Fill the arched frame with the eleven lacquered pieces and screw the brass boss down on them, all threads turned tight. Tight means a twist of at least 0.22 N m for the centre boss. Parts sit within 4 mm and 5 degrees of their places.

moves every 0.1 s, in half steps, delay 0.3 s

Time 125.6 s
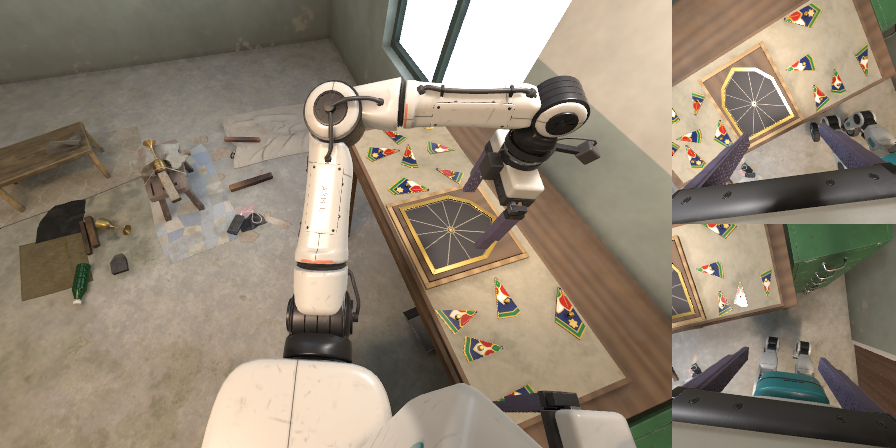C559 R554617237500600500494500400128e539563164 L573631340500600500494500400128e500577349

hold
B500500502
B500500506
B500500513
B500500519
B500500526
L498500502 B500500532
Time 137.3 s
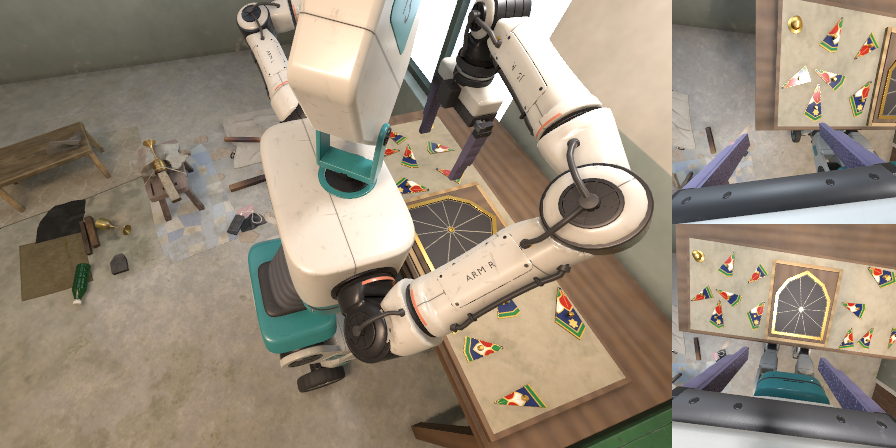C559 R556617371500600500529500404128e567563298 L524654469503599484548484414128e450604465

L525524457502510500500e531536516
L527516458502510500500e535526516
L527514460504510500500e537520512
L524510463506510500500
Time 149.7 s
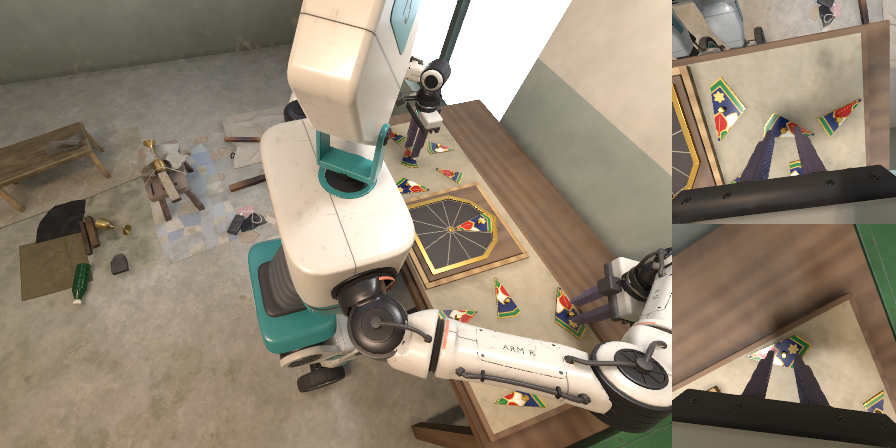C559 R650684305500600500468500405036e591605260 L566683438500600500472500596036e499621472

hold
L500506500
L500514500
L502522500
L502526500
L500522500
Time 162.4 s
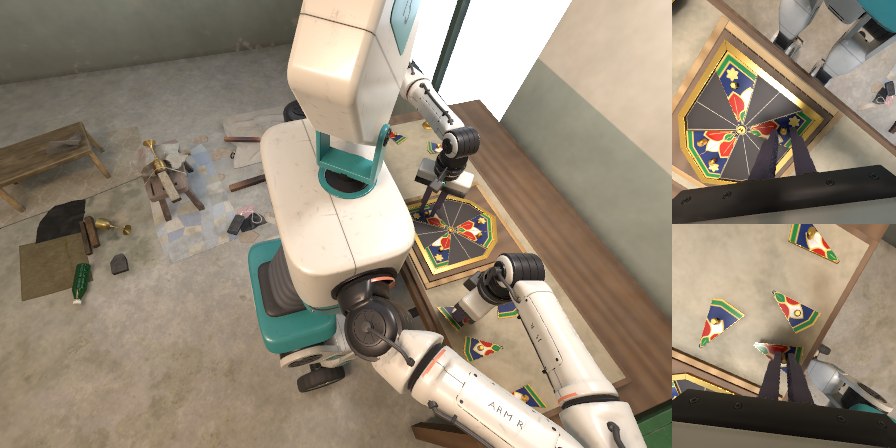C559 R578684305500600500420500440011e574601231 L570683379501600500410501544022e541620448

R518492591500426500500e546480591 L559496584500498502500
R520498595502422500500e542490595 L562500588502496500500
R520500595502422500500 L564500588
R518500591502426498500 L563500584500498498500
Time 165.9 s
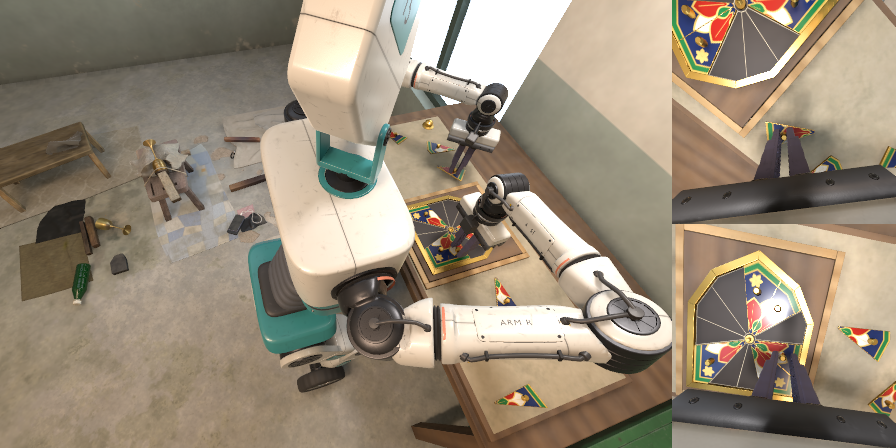C559 R587684347500600500532500405021e592599274 L599686419500600499407501537011e533622456

R526496379500506500500e458514379 L475492448500408502500
R526500373500506500500e447518382 L473500446500402502500
R526498373498506500500e441524390 L473498446500402500500
R528502372498506502500e432532399 L473500446498402500500
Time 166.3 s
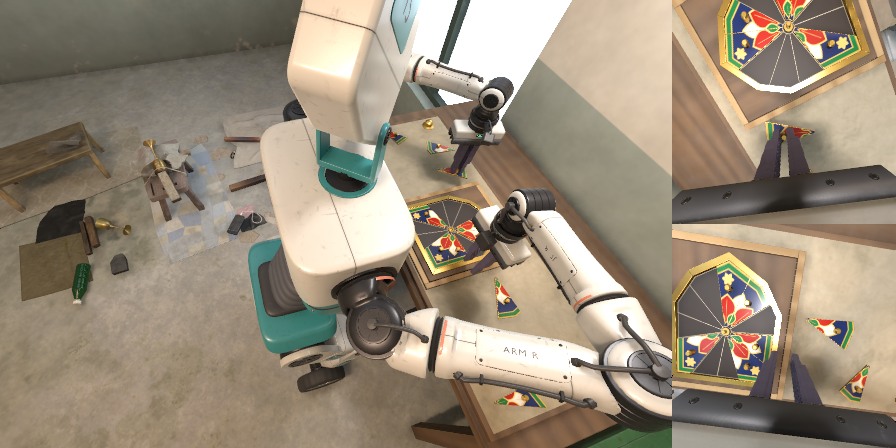C559 R590679330500600500530500404036e588598256 L596678412501600500400501493011e534618455

R528502372498506502500 L476500444498402500500
R528500372498508500500 L474500444498402502500
R528500374496508500500 L473498446500402502500
R526500377496506500500 L475500448500404502500
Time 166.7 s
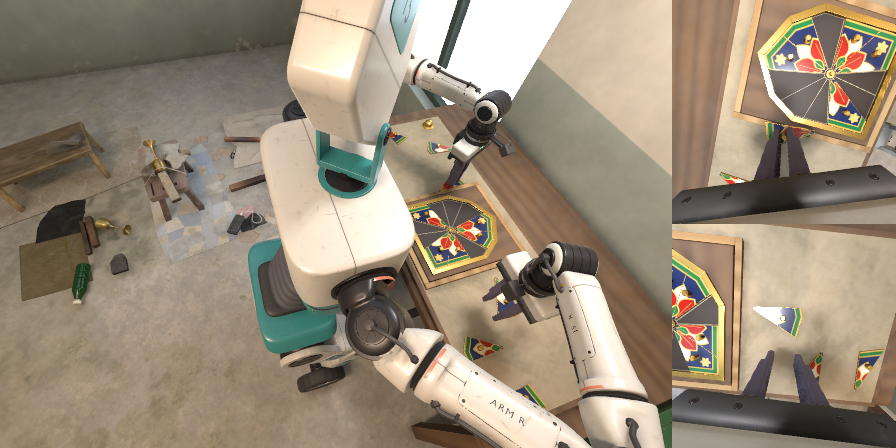C559 R597679302500600501525501403036e574604230 L590678400501600500431501427011e536616453

R525500385498506500500 L477502452498412500500
R522506407 L482508461498430500500
R514514435496502500500 L488514473500450500500
R510518465496502500500 L493522486500474500500
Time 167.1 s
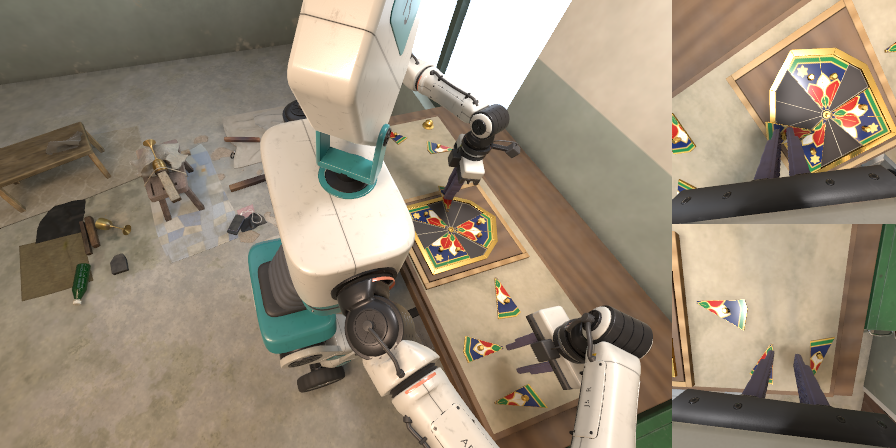C559 R602679275500600501520501402036e557614214 L585678388500600501499501400011e540616448

R505518486 L496524496498490500500
R502516496 L500520500
R500512498 L500514500
R500506500 L500506500
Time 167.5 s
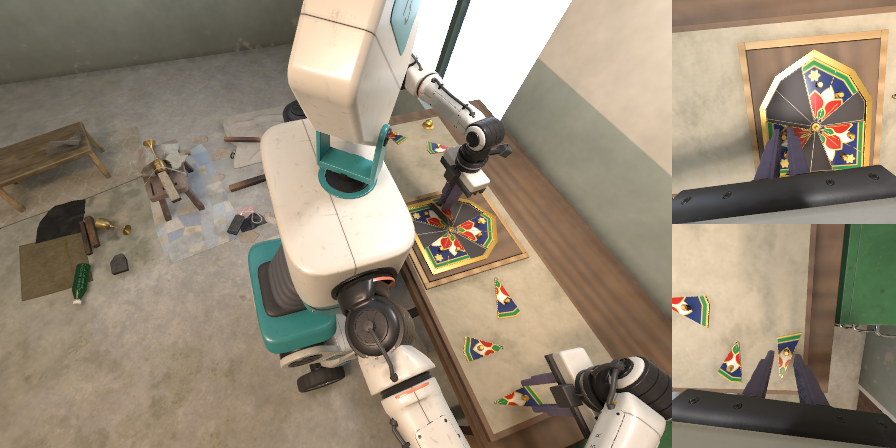C559 R606681260500600501518501402036e550619210 L582681381500600501537500407011e543617446

hold
hold
hold
R500506500 L500502500502500500500
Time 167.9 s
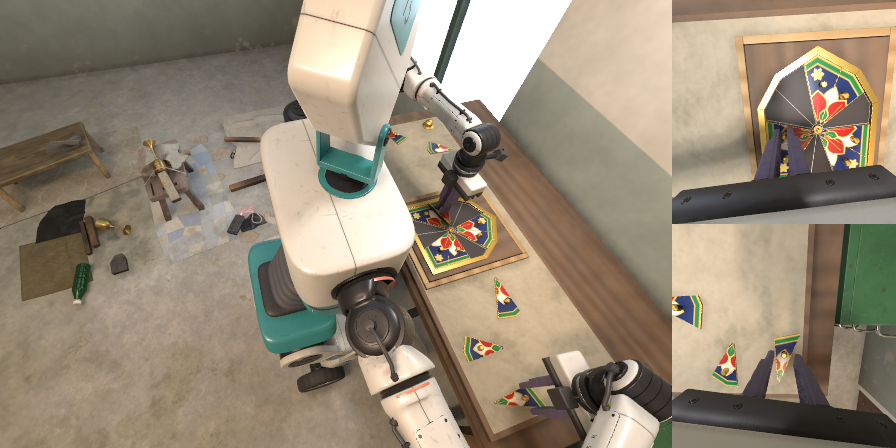C559 R606684259500600500517500402036e550619210 L581685381500600500538500408011e543619446

R500514500 L500504500
R500522498 L500508500
R500526500500500498500 L500512500
R500522500 L498510502
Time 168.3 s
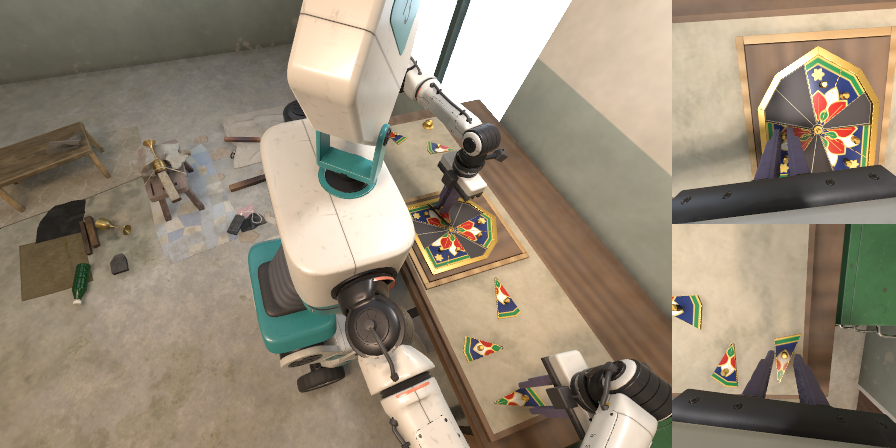C559 R606685260500600500517500402036e550619210 L582685381500600501538500408011e543619446

R500516500500500500464 L496506504500500500510
R500508500
hold
hold
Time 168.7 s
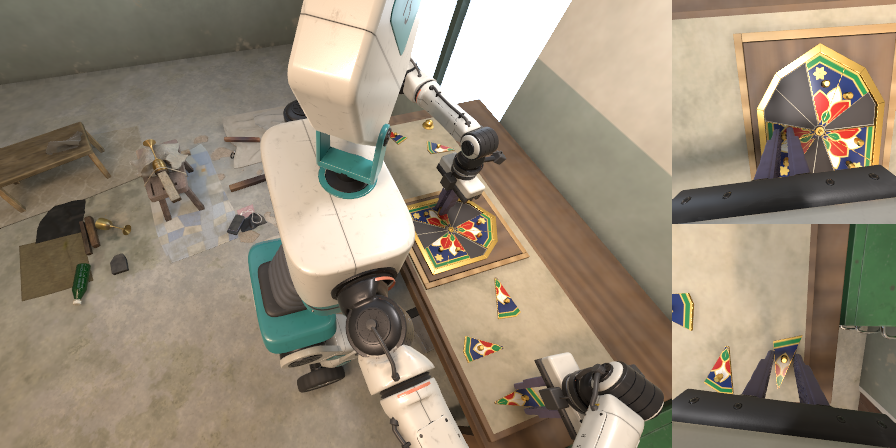C559 R606690259500600500517500402036e549620210 L581687382500600501538500408011e543620446

R500500500
hold
R500498500
R500490500 L500494500
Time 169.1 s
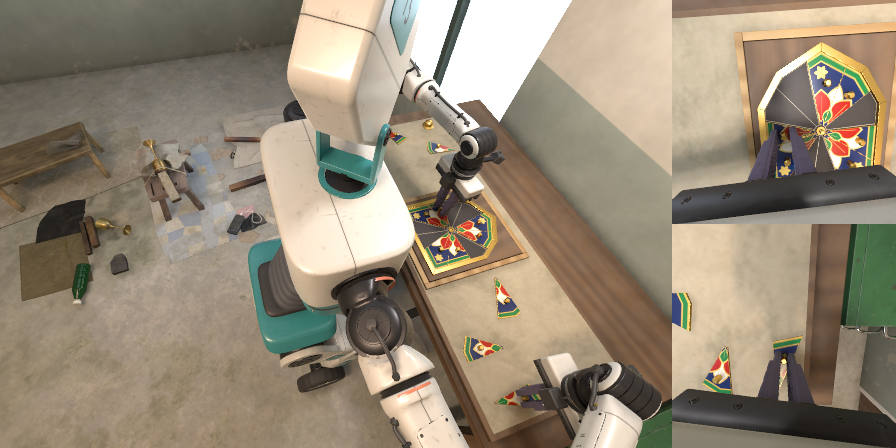C559 R606690259500600500517500402011e550620210 L581687382500600500538500408021e542620446

R500476502500502500500 L500484502
R497462510500508500500 L500474506500498500500e496480504
R493454522500520500500 L501468514500494500500
R485456545500540500500e519480511 L504470528500486500500
R478464569500560500500e533470518 L507476543500478502515
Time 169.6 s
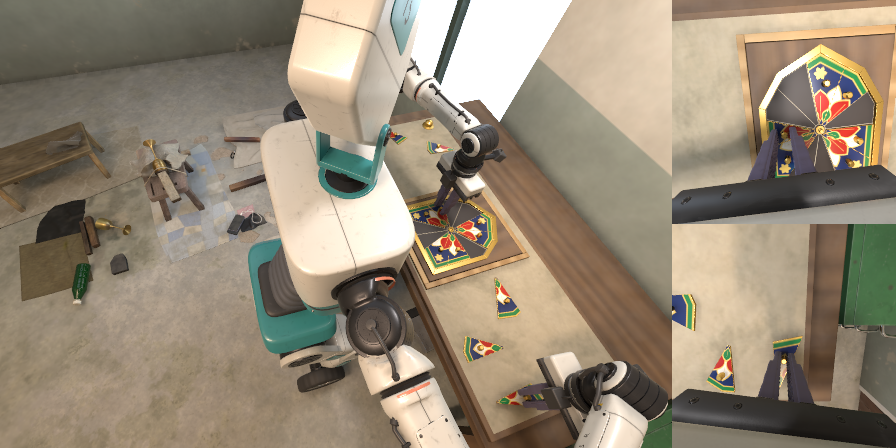C559 R606687260500600500516500401011e549620210 L581685382500600501538500408021e542620446

R470480586500574500500e543466525 L511488555500472502500
R466494596500584500500e550466531 L512496561500470500500
R466498600502590500500e555462542 L510500563500468500500
R466500600502590500500e559462550 L510500563500468500500
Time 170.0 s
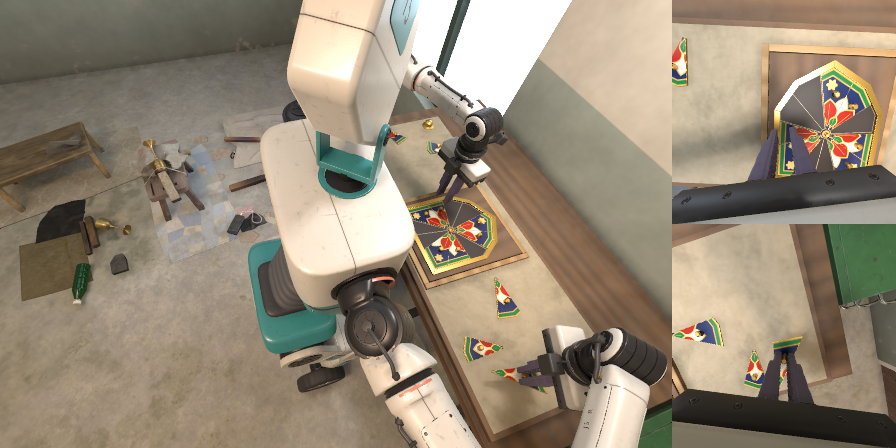C559 R602678272501600499480499402011e554616212 L582679390500600500550501413021e539615450

R465500602502592500500e560458558 L512500563500468500500
R463500604504594500500e560456570 L512500565500468500500
R463498606504594500500e557454580 L512500565502468500500
R465498606502594500500 L512500565502468498500
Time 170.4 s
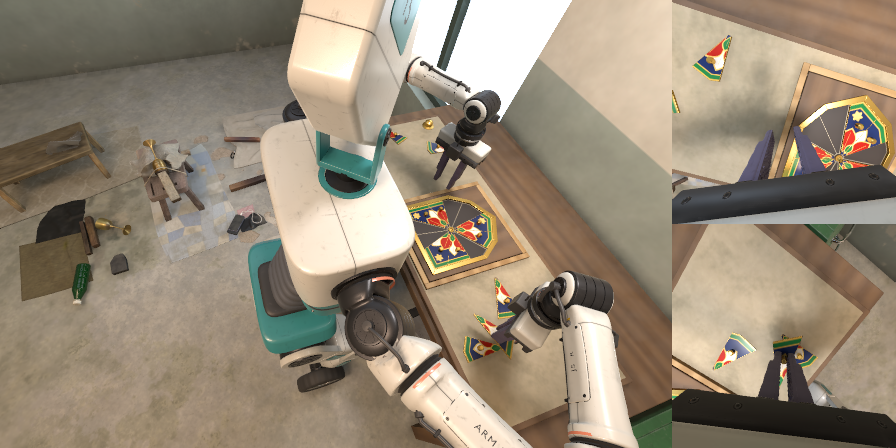C559 R594678293500600498423499436011e566607222 L584679403499600500570500428036e532616456

R465500608502594500500 L512500567500466498500
R463500608504594500500 L512500567500466500500
R463500608504596498500e529462610 L512500565500468500500
R465500608502596498500e521462616 L512500565500468500500
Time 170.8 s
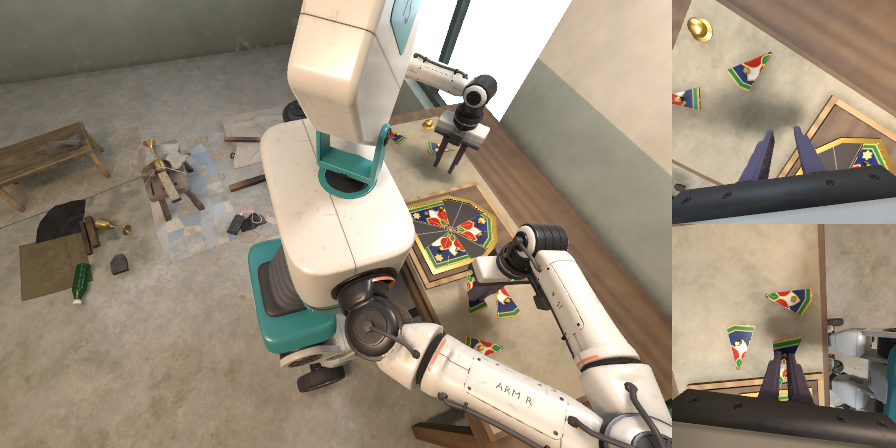C559 R586678316500600498400500503011e580597241 L587679418500600500585500448036e526616461

R465498608502594500500e511466617 L512500567500466500500
R465498608502594500500e501470614 L512500565502466500500
R467500602502592498500e491474610 L510500563502468498500
R468500596502586498500e481478601 L510500561502470498500
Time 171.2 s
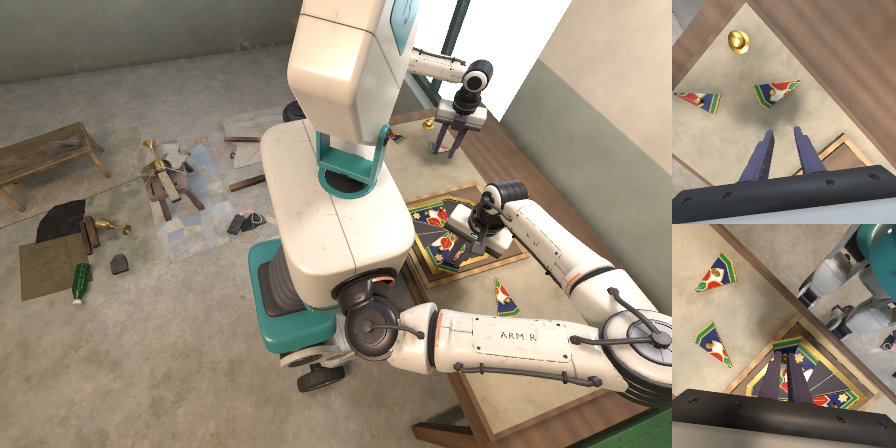C559 R577678339500600499427501568011e587589266 L589679433499600499596500472036e522617464

R473506580504570500500 L509506549500476500500
R480514557502552500500 L506510534500484500500
R492520532502530500500 L505514518502490500500
R497522516502512500500 L501518508
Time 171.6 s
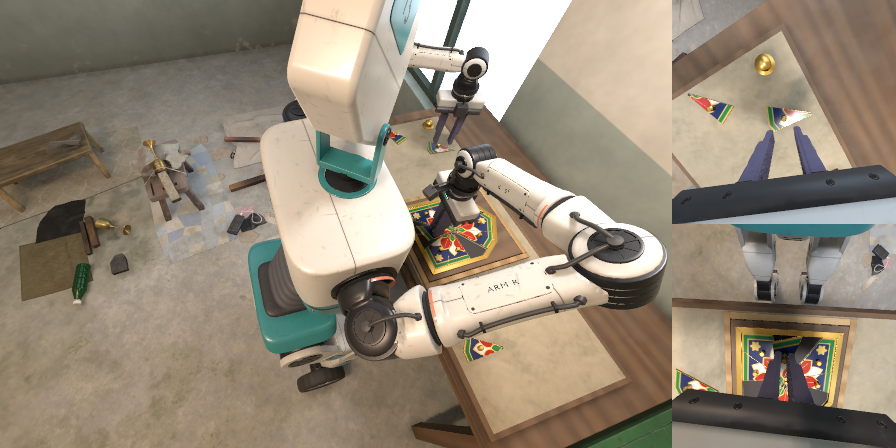C559 R570678361500600499485501599011e585583291 L592679447500600500600500495036e519617465

R500520504 L500518500
R500516500 L500514500
R500510500 L500506500500500498500
L500502500
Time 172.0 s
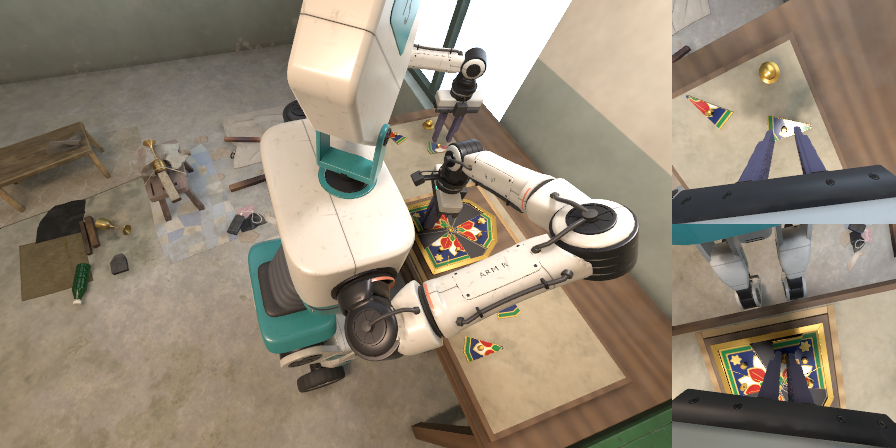C559 R568683367500600500505500600011e583584301 L592682450500600500600500502036e519618465

hold
hold
R500500500 L500506500
R500502500 L500514500
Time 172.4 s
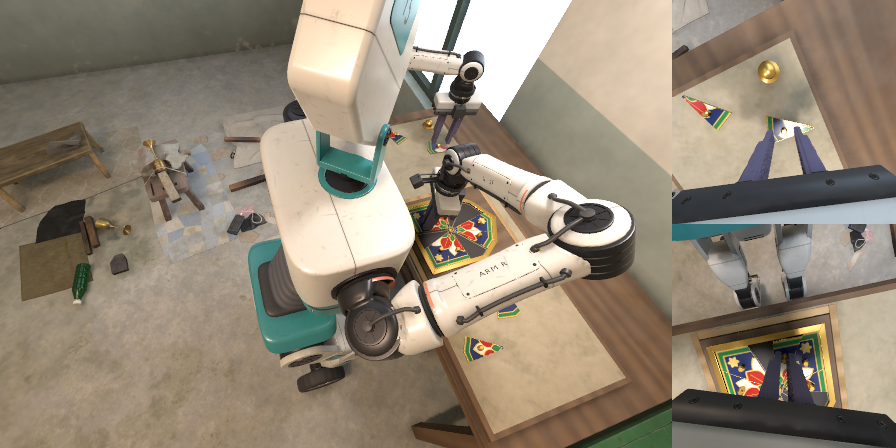C559 R568685367500600500505500600011e583585301 L592684450500600500600500502036e518619465

R500508498 L500522500500500502500
R500514500 L500524500
R498512504 L500522500
R494506506500500498510 L500516500500500500464
L500508500
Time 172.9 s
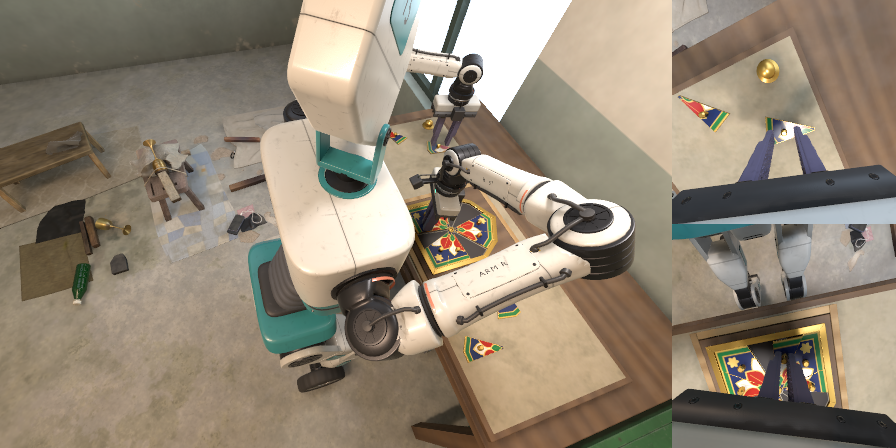C559 R568686367500600500504500600011e584585302 L592687450500600500600500502036e519620465

hold
hold
L500500500
hold
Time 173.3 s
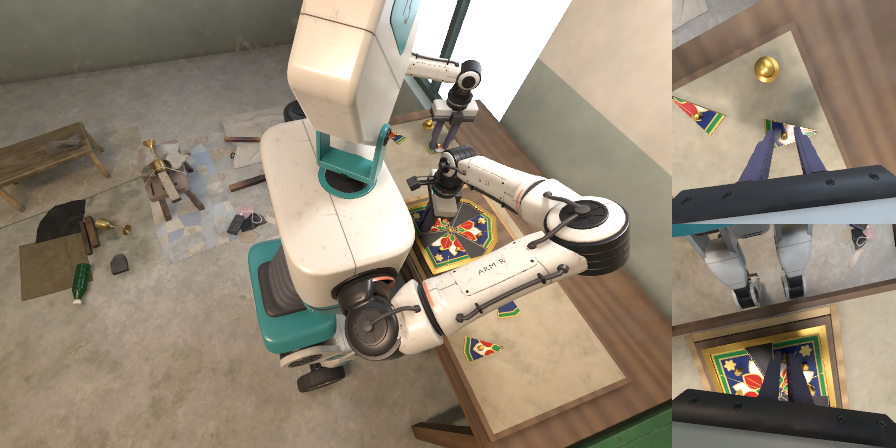C559 R567687368501600500505500600011e583585303 L592690450499600500600501502036e519622465

hold
hold
L500498500
R500492500 L500490500
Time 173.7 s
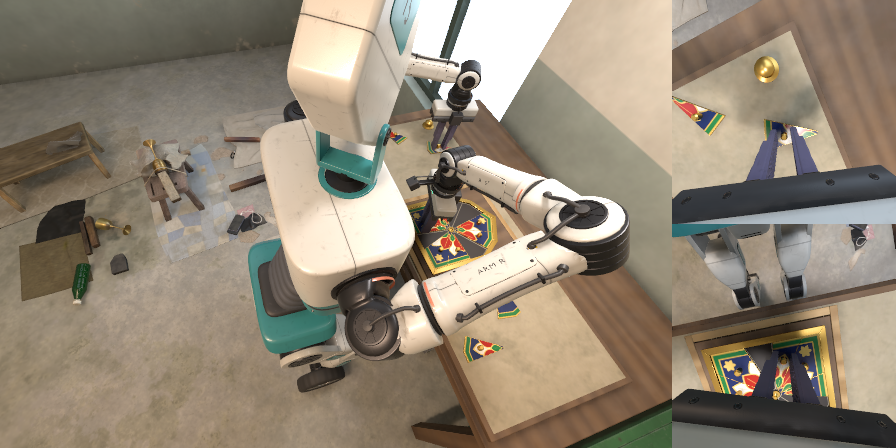C559 R567688368501600500504500600021e583586303 L592690450499600500600501502013e519622465

R502484498 L500476498
R506474492 L501462488500508498500
R515466481 L500456476500518500500e500478498
R533468460500502502500 L497456452500536500500e512476493
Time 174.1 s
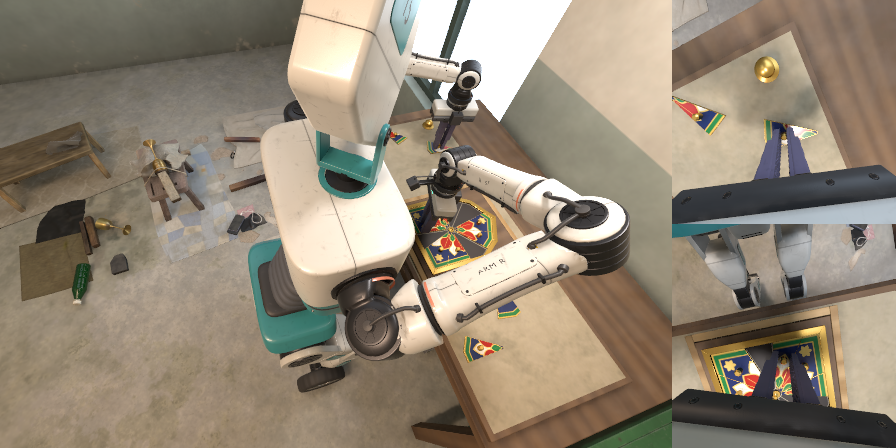C559 R567687368501600500504500600021e583585303 L592690450499600500600501502012e519621465

R548476439500502502515 L497464426500554500500e519486489
R563486422500502500500 L498480404500570500500e527494484
R572494412500504500500 L497494392500580502500e533494478
R574500409498504500500 L497500388500584502500e540496472
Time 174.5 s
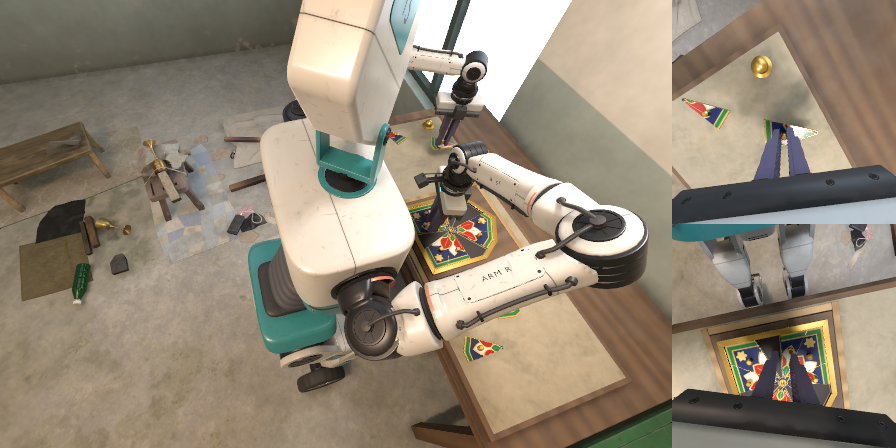C559 R571680363500600500505500600021e584583295 L592681445500600500599500486012e520617465

R574500407498504500500 L497498386498584500500e548498465
R574500409 L495498385498584500500e549496461
R574502409500504500500 L495500385500582500500
R572502410 L497500392500580500500
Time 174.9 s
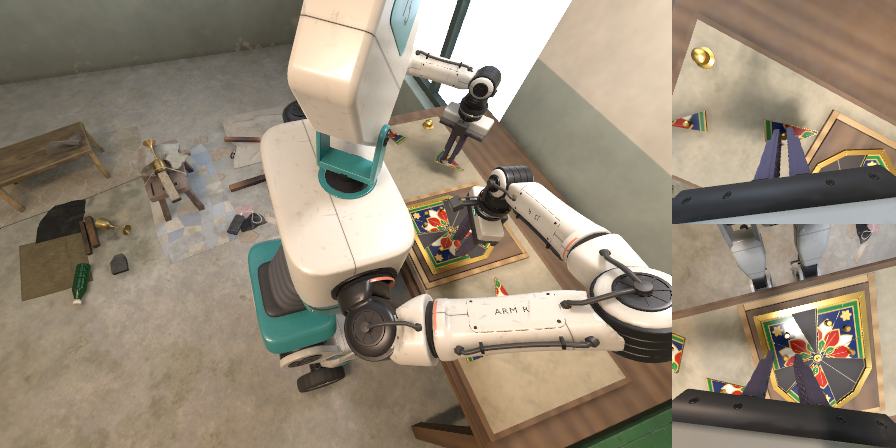C559 R586679345500600500507500600036e586584274 L592678422500600501575501433012e527616460

R569500418498504498500e486514441 L496500400498576500500
R552506435 L497508420498560500500
R537512454 L500516444498540500500
R522518475e503526484 L500522470498522500500
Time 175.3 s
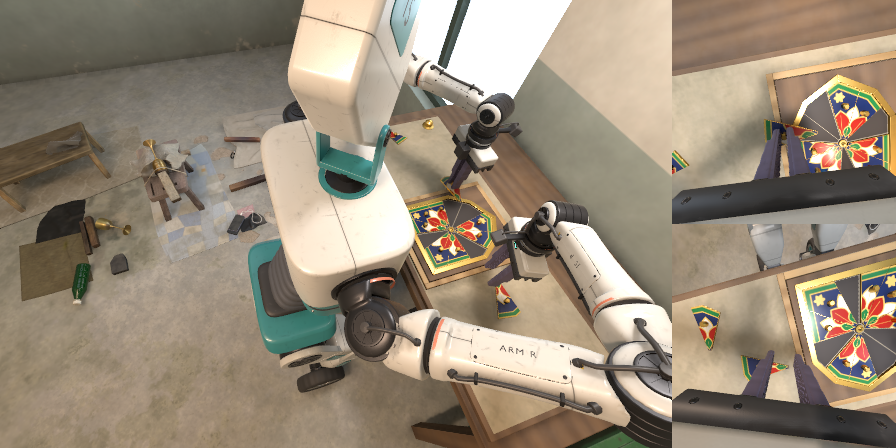C559 R603679324499600501510499600036e583589255 L591678396500600501520501402012e539616450

R509520491e506526492 L499522490500508500500
R502516500e506516498 L498518498500502500500
R500510502 L500514500
R500506500
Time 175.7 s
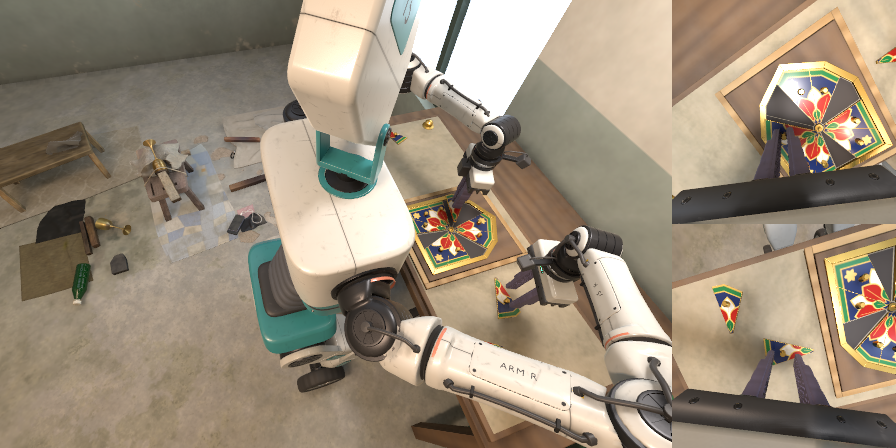C559 R612681314500600500511500599036e582593248 L591681383500600500486500401012e545617443

L500502500
hold
hold
R500506500 L500500500
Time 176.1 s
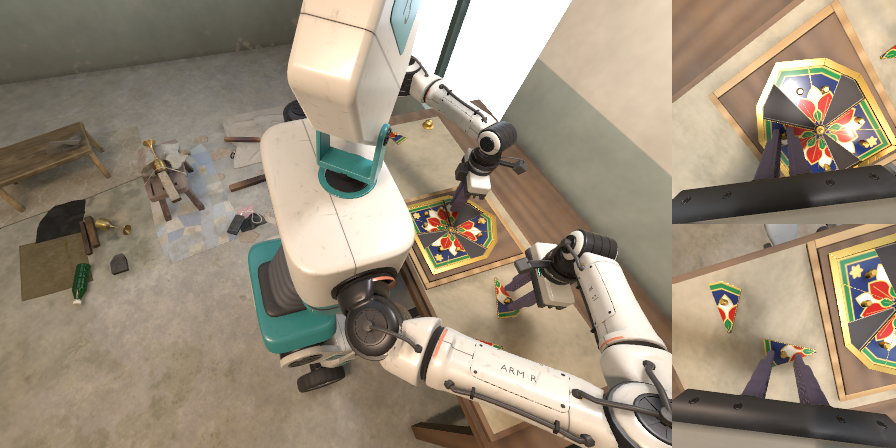C559 R612684314500600500511500599036e583595247 L591685383500600500485500401012e545619443

R500514500500502502500 L502502500
R500522500 L502508500
R500524500500500500500 L500512500
R500522498 L498510502
R498516500500500500464 L498506506500500500510
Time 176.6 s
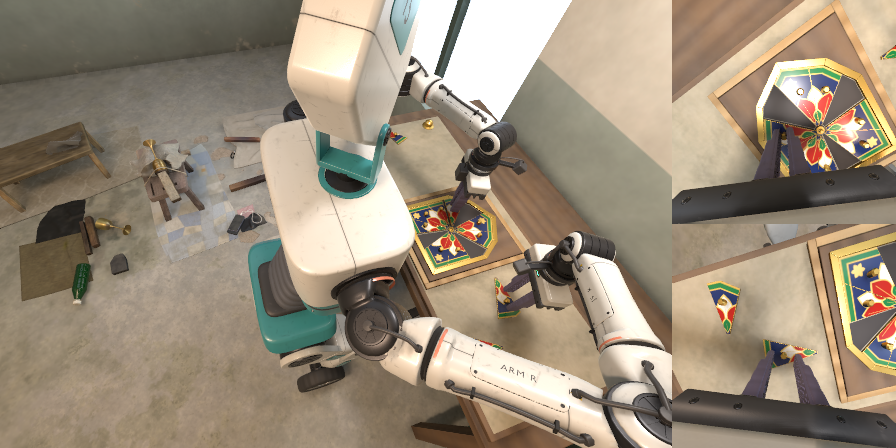C559 R612685314500600500512500599036e583596248 L591685383500600500485500401012e545619443

R500508500
R500502500
hold
hold
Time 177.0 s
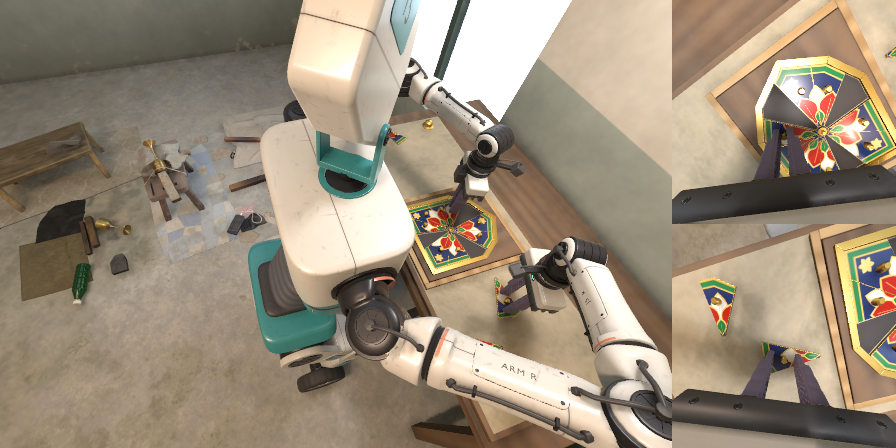C559 R612690313500600500512500599036e584598248 L591687383500600500485500401012e545620443

hold
R500498500
R500488500 L498492500
R500476502500498500500 L498484502
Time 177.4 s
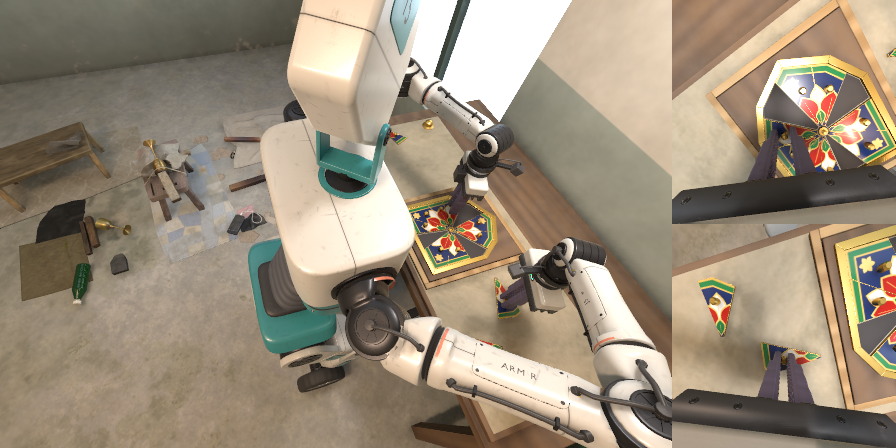C559 R612691313500600500512500599011e585598248 L591687384500600500485500401022e545620443

R499462510500490500500 L495474510500496500500
R497454520500482500500 L490468523500494500500
R493456540498462500500 L479470549500488500500
R492464560496440498500e515480551 L469478574500482500514
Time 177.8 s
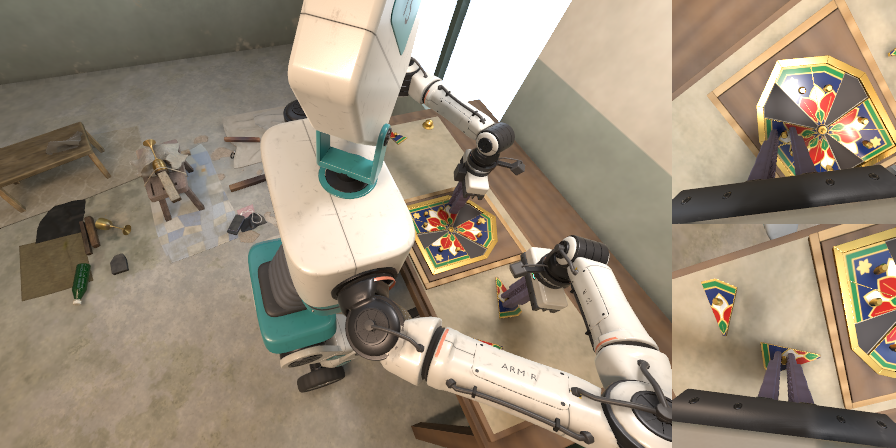C559 R612688314500600500511500599011e584597248 L590686384500600500485500401022e545620443

R489480579496424498500e522486570 L462488596500476500500e432490568
R486492589498414498500e523496578 L455496609500472500500
R486498593498408498500e521504580 L451498613500472502500
R486500595500406496500e517508577 L451500613500472502500
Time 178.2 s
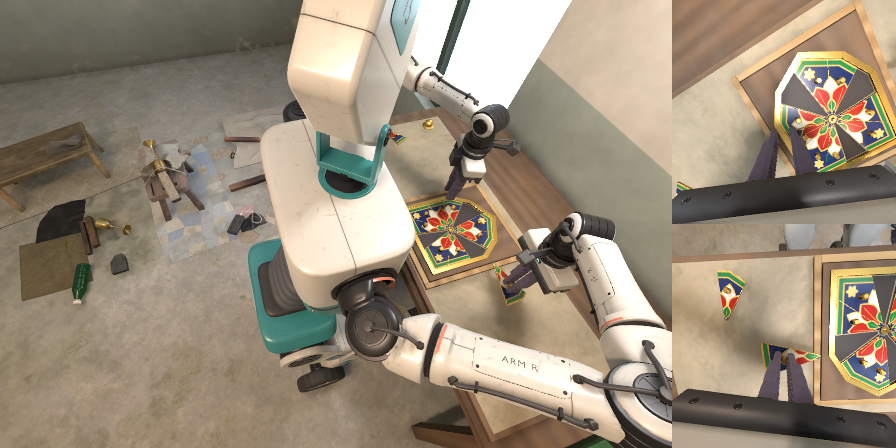C559 R610678324501600498474502597011e587593259 L585679397501600500497500400022e533617456

R486500595500408496500 L453500613502472502500
R486498595500408496500 L453500615502472502500
R486498595500408496500 L453500615500472500500
R488500595502408496500 L453500613500472500500
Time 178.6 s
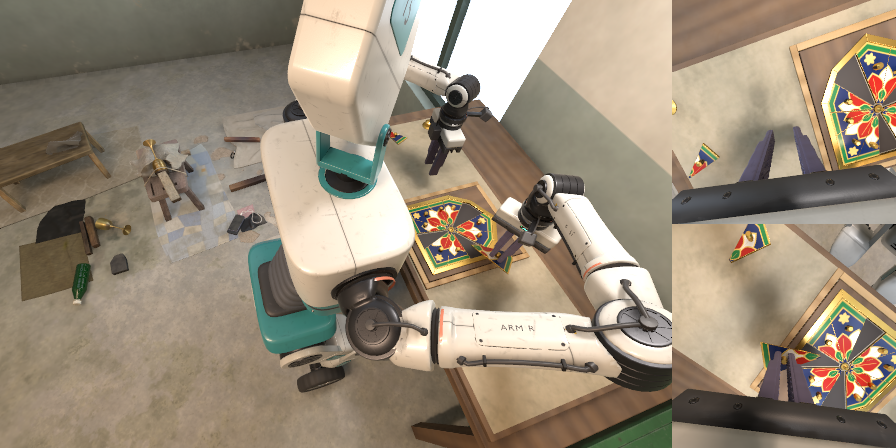C559 R607678342504600497423504564011e590594272 L575679419501600499516499401036e517617466

R486500593502412496500 L455500609502474502500
R487500585502418496500 L457502601502476502500
R490506567502434498500 L467506580502480500500
R493512548502454498500e496512534 L476512557502486500500
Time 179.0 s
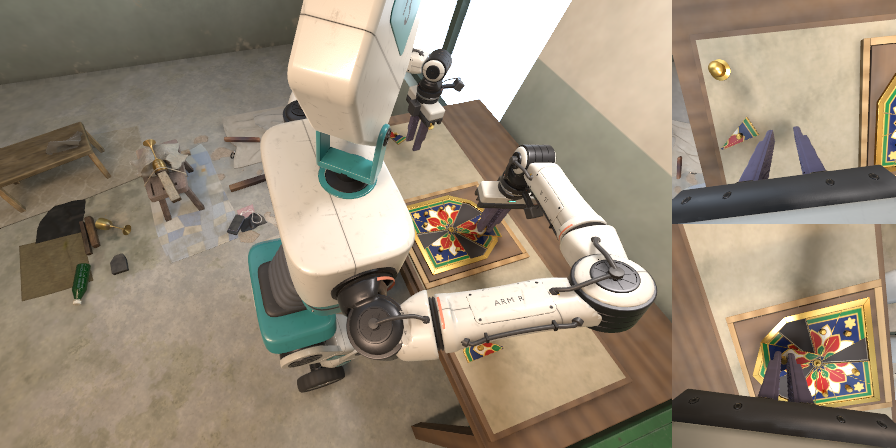C559 R603678366507600502401507490011e591599293 L563679447500600499539499408036e491620474

R496518526502474498500e497506518 L488516531502492500500
R499520510502490498500 L495518512
R500518502502498500500 L500516502
R500512500 L500512500
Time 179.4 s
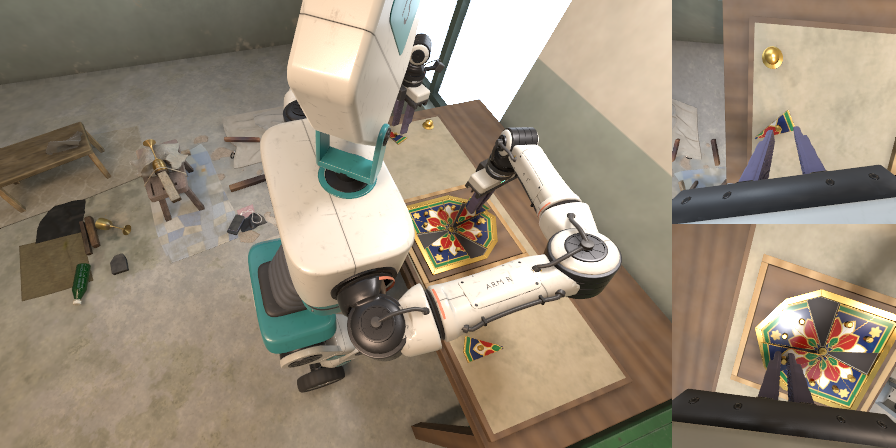C559 R601680379507600505414509450011e590602301 L557680462500600500551500414036e483620474

R500506498
hold
hold
hold
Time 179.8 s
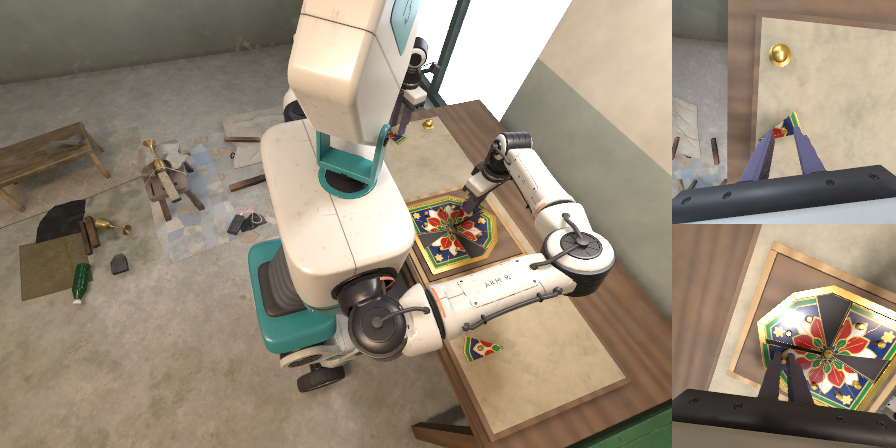C559 R601684380507600507416510446011e591604302 L556684464500600500552500414036e482621474

R500502500
R502506498
R502508498
R500508498
R494504496
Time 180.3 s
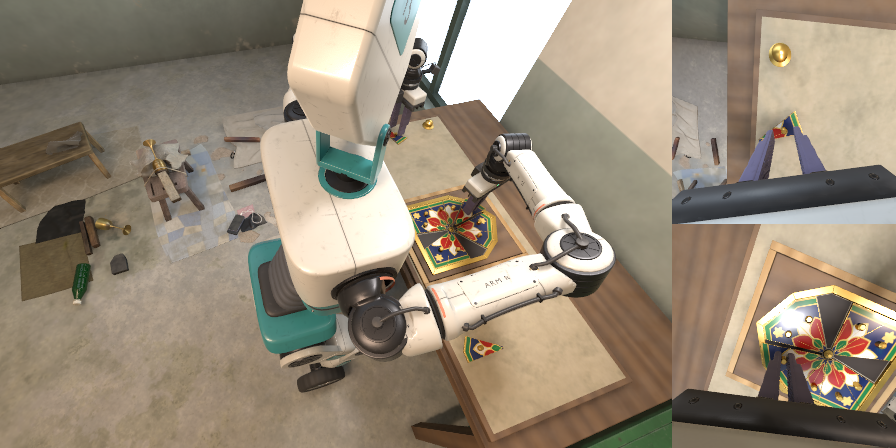C559 R601684380507600507416509447011e591604302 L556684464500600500552500414036e482621474

R491502491498502502500 L500502500
R492502494496500504500 L500506500
R496504498494500506500 L498514500500500502500
R500504500494500508500 L498522500
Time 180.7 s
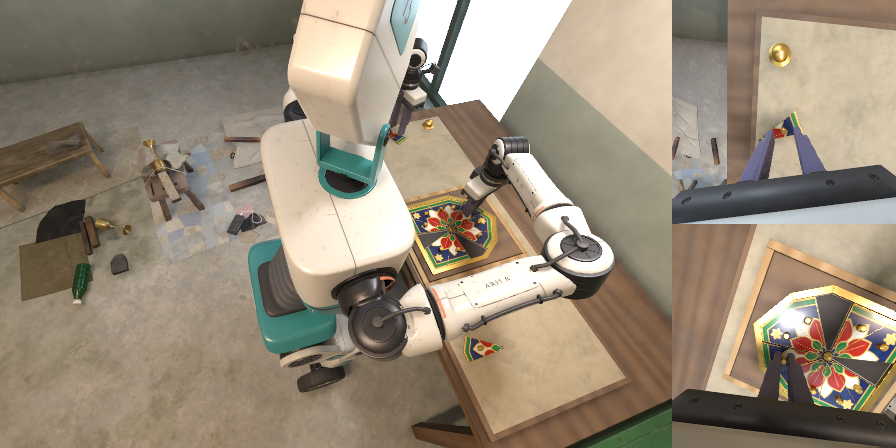C559 R601686379507600507416509447011e591605301 L556684464500600500552500414036e482621474

R502504502494500508500 L500524500
R504504502494500504500 L500522498
R504506504496500502510 L500516500498500500465
L500508500
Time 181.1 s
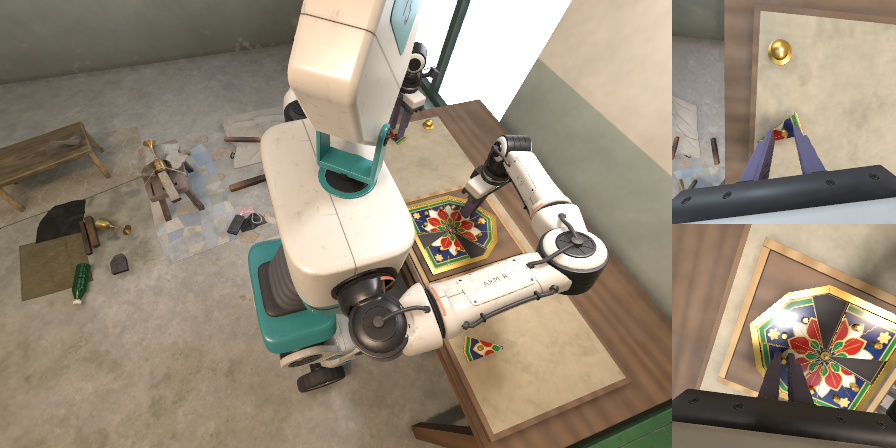C559 R600687379501600501415502447011e591606304 L556688464499600500552501414036e482622474

hold
hold
hold
hold
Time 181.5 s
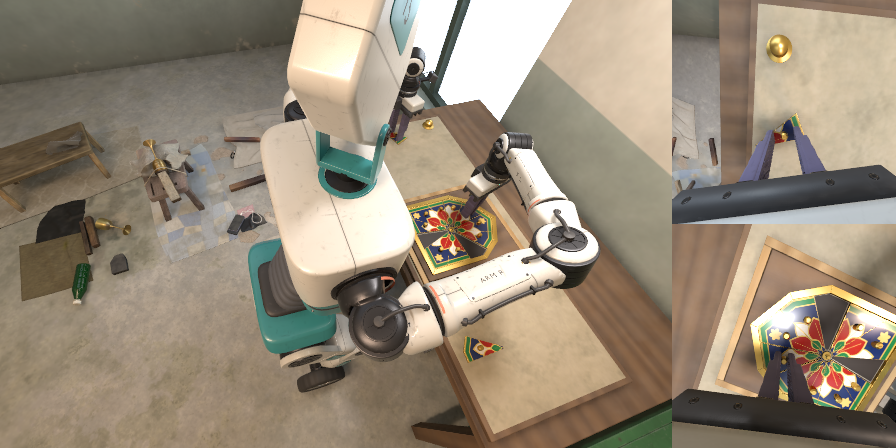C559 R601688379500600499415500447011e590607306 L556690464499600499552500414036e482622474

R502498500 L500498500
R502492500 L500488500
R500482498 L500476498e500490502
R499474490500502500500 L501464488500506498500e502488500
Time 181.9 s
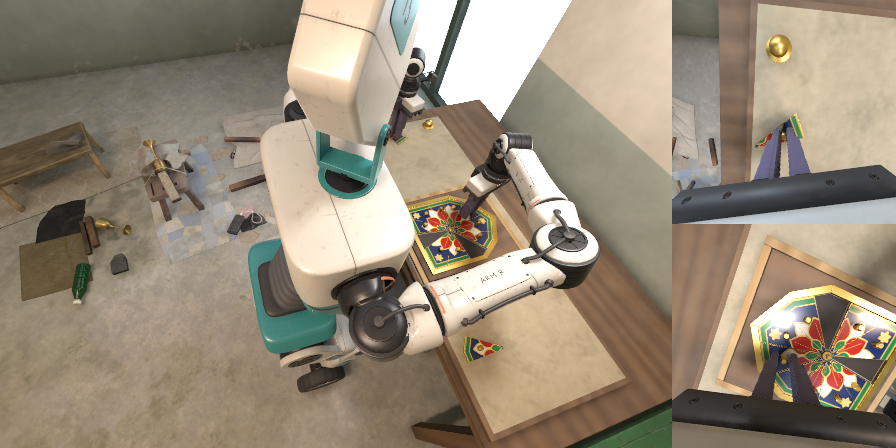C559 R601688379500600500415500447021e590607306 L556690464499600499552500414011e482622474

R496468476500504500500 L504456474500514498500
R491470449500508500500 L508458444500530500500
R489474425500512500515 L511464415498546500500
R488486403500516502500 L513480391498558500500e548490495
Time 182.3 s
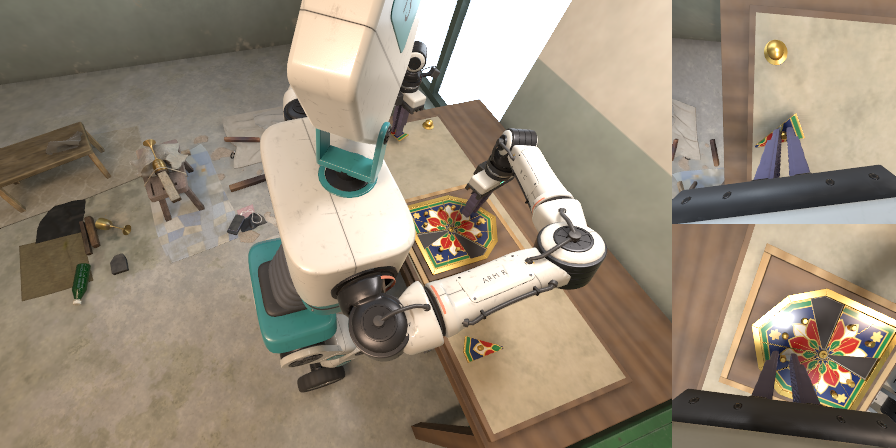C559 R600682377500600500415500448021e590604303 L557683461501600499547499412011e482621474

R485496389500518502500 L514494377496568500500e561490494
R483500383500518502500 L516498371496570500500e575494489
R481500383498518502500 L514498369496570500500e583492483
R481500383498518502500 L514500371494570500500
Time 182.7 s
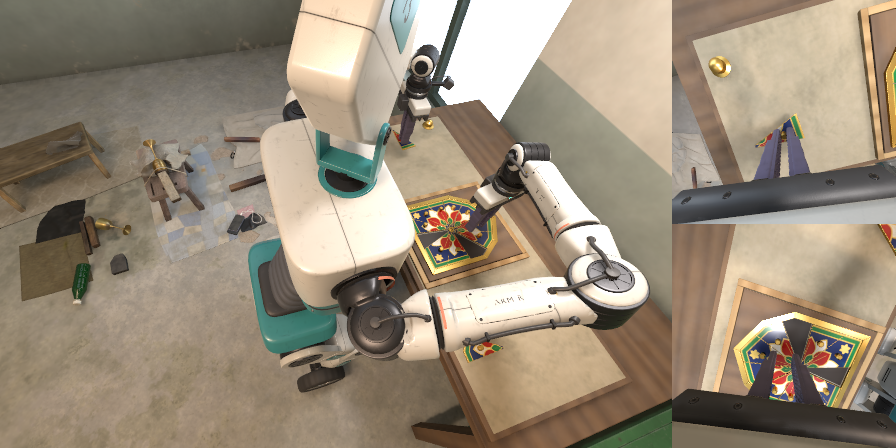C559 R598679360500600500410501456036e592600289 L559678442500600499513499401011e489619474

R483502383498518502500 L514500371494570500500
R483502383498518500500 L514500369494572500500
R484502381498518500500e449508391 L514500371496572500500e608494441
R484500381498520502500 L514498371496570502500e605492427
